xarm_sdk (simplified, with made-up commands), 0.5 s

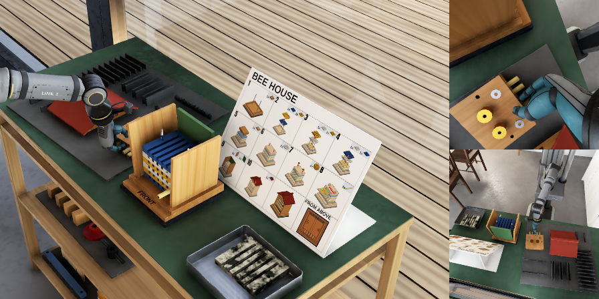R 646 -19 39, 75 23 -62, -60 -18 -78, 8, tips 12 25 104, 13 54 106, 5 37 62. Base. Camera -79 -1334 1131, 51 61 -60, 78 -63 1
arm.set_servo_cartesian([645.7, -19.3, 38.9, -128.5, 0.2, -73.3])
arm.set_gripper_position(87)
arm.move_thumb(12.5, 24.5, 104.2)
arm.move_index(12.9, 54.1, 105.6)
arm.move_middle(5.2, 36.7, 62.3)
base.move(0.0, 0.0, 0.0)

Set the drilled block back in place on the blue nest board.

arm.set_servo_cartesian([655.5, -17.8, 31.3, -129.1, 0.3, -73.3])
arm.set_gripper_position(28)
arm.move_thumb(12.6, 30.6, 104.2)
arm.move_index(12.8, 52.8, 104.8)
arm.move_middle(5.1, 36.6, 62.3)
base.move(-0.1, -0.2, 0.0)
